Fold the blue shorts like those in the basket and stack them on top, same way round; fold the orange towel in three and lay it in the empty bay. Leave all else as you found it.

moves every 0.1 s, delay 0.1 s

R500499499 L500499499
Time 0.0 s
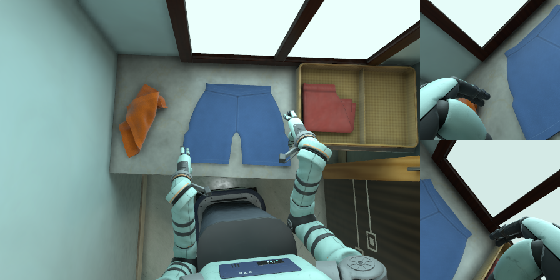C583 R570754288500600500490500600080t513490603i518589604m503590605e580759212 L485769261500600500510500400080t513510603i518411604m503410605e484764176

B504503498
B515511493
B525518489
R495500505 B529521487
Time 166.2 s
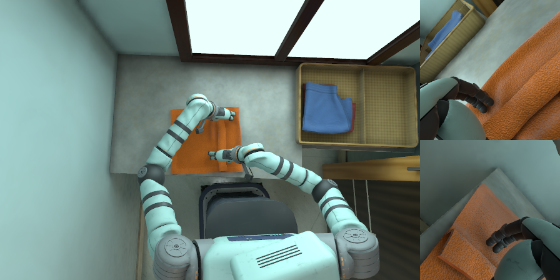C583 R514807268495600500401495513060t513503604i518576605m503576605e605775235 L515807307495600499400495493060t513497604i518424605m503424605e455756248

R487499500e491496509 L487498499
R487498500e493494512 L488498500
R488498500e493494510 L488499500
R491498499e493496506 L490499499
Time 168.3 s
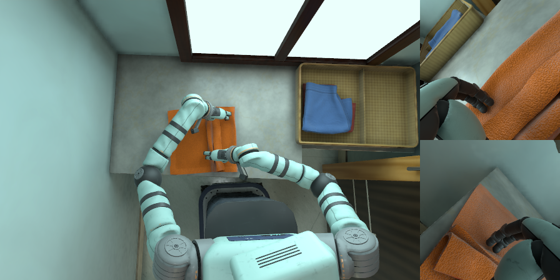C583 R513807268495600501401495514060t513503604i518576605m503576605e605772240 L514807308495600500400495493060t513497604i518424605m503424605e454756247

R511498499 L512498499
R511498499 L512498499
R512499499 L512499499
R511499499 L512499498
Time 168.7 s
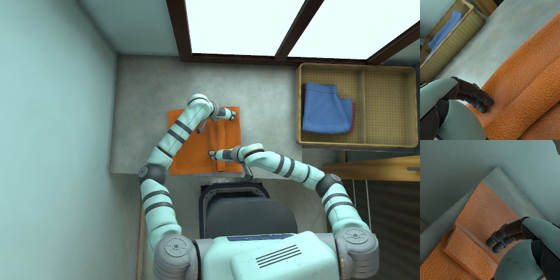C583 R518807268495600501401495514060t513503604i518576605m503576605e610772239 L519807308495600500400495493060t513497604i518424605m503425605e457756248

R511499499 L512498498
R511499499 L512498499
R510499499 L512499499
R509499499 L510499499
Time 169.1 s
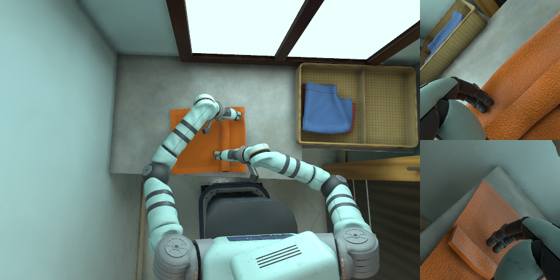C583 R522807268495600501401495514060t513503604i518576605m503576605e614771239 L523807307495600500400495493060t513497604i518424605m503425605e461756249

R506499499 L507498499
R503499499
L501499499i499500500m500499500
hold
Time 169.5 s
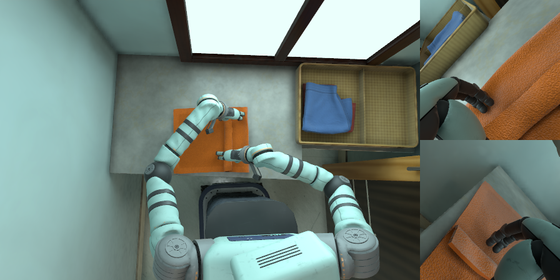C583 R523807268495600501401495514060t513503604i518576605m503576605e616771238 L525807307495600500400495493060t513498604i517424605m503424605e462756250

hold
R501498500t500501501 L500498499500501500500t500498500i500501500m500500499
R502494500500498499500t500506500i500495500m500495500 L500494499500502499500t500493500i500505500m500505500
R503490499500496499500t500505500 L500490499500503499500
R503488499i500495500m500495500 L500487498t500494500i500505500m500505500
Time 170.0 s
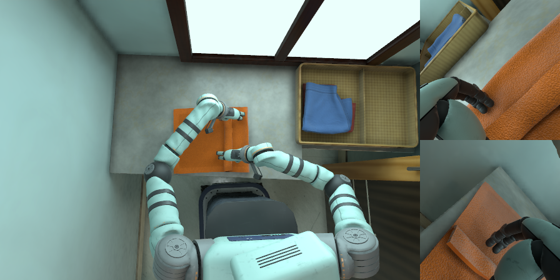C583 R524805268496600500401496511051t513507605i518572605m503572605e616770240 L525805307496600500400496496050t513492604i517429605m504429605e461756250

R502487499t500504500i500495500m500495500 L501487498500501500500t500495500i500505500m500505500
R502489500t500504500i500495500m500495500 L502490498t499495500i500505500m500505500
R503493500t500504500i500495500m500495500 L503493498i500505500m500505500
R504495499t500504500i500495500m500495500 L504495499t500496500i500505500m500505500
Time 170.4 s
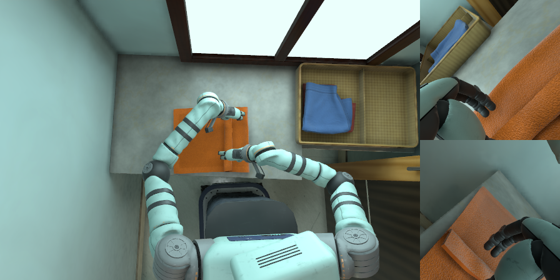C583 R525802268496600500401496510043t513511605i518566605m504567605e618769242 L526802307496600500400496496040t513487604i517434605m504434605e460754251

R505497499t500504500i500495500m500495500 L505497499t500496500i500505500m500505500
R505498500t500504500i500495500m500495500 L505498498t500496500i500505500m500505500
R505499500t500504500i500494500m500495500 L504498498t500497500i501505500m500505500
R504499499t500504500i500494500m500495500 L504498498t500496500i501505500m500505500
